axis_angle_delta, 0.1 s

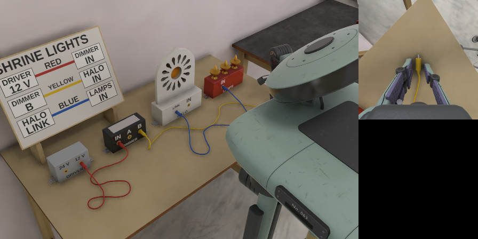R 638 -490 20, -4 -7 -100, -84 54 0, 28. Base. Camera -246 599 1040, 64 -43 -64, -55 -83 0

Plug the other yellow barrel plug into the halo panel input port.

position: 0.0 0.0 0.0; gripper: 0.0
